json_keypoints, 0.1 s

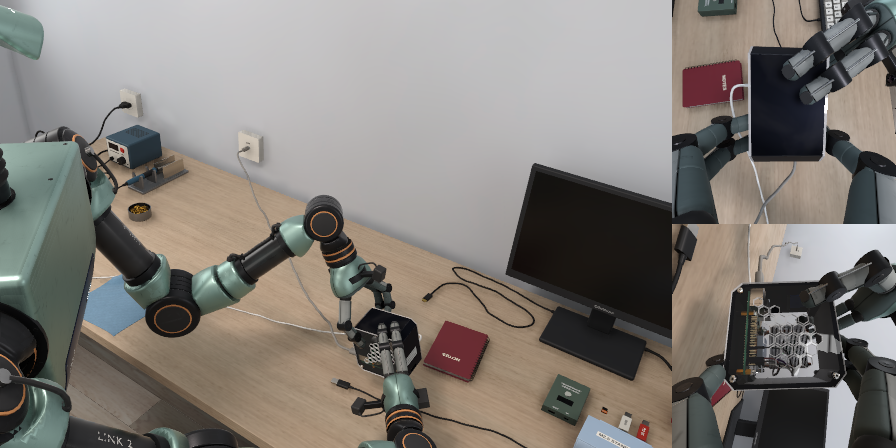R 614 115 122, 17 98 -3, -24 8 97, 98, tips 0 -58 146, 12 57 147, -12 57 147. L 585 166 144, 38 -30 -88, -74 -67 -9, 59, tips 0 41 145, 12 -36 137, -12 -35 137. Camera 318 -655 915, 19 82 -54, 98 -19 5
{"right": {"points": [593.4, -3.6, 126.6, 628.7, 110.0, 65.3, 600.0, 119.1, 179.7], "thumb": [0.0, -58.4, 145.7], "index": [11.5, 57.3, 146.8], "middle": [-11.5, 56.8, 146.8]}, "left": {"points": [539.4, 201.6, 248.9, 555.3, 139.6, 139.9, 613.8, 192.8, 147.1], "thumb": [0.0, 40.9, 144.5], "index": [11.5, -35.9, 137.3], "middle": [-11.5, -35.2, 136.6]}}

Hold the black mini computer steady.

{"right": {"points": [593.3, -3.4, 126.7, 626.7, 110.8, 72.7, 601.7, 118.6, 172.8], "thumb": [0.0, -22.2, 143.8], "index": [11.5, 26.2, 145.8], "middle": [-11.5, 26.8, 145.8]}, "left": {"points": [538.9, 201.5, 249.2, 560.8, 144.2, 141.2, 608.2, 187.3, 147.1], "thumb": [0.0, 25.9, 141.5], "index": [11.5, -25.9, 135.3], "middle": [-11.5, -26.2, 135.6]}}
